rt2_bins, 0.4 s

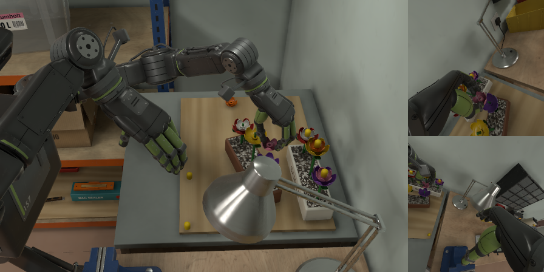R 401 -51 396, 0 1 -100, 97 -25 0, 96, tips 15 -12 123, 21 106 124, 4 106 125, -13 107 122, -28 104 102. L 630 172 226, 0 -3 -100, -93 37 -1, 24, tips 15 -27 124, 24 -66 126, 6 -65 124, -10 -41 59, -22 -40 54. Base. Camera 567 -610 998, -9 71 -70, 99 13 0

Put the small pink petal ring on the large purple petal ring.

0 128 128 128 128 128 128 0 128 128 128 128 128 128 128 128 128 128 128 128 128 128 128 129 128 101 130 126 130 233 128 128 128 128 128 128 128 128 128 128 128 128 128 128 128 128 128 128
